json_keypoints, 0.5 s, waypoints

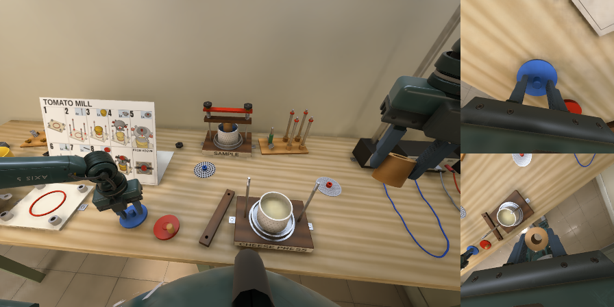R 332 -234 346, 0 0 -100, -42 -91 0, 39. L 384 344 26, 0 0 -100, 44 -90 0, 38. Base. Head 5 42. Camera 113 7 547, 74 6 -67, 9 -100 0
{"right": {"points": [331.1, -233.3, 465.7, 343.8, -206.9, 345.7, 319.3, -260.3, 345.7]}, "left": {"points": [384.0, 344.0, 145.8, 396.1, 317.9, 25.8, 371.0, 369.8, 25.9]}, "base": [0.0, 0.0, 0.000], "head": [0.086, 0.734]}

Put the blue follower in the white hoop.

{"right": {"points": [331.5, -233.4, 465.9, 343.1, -209.3, 345.9, 320.8, -258.0, 345.9]}, "left": {"points": [384.3, 344.6, 144.8, 391.3, 329.0, 24.8, 376.4, 359.6, 24.8]}, "base": [0.1, -0.5, 0.000], "head": [0.083, 0.734]}
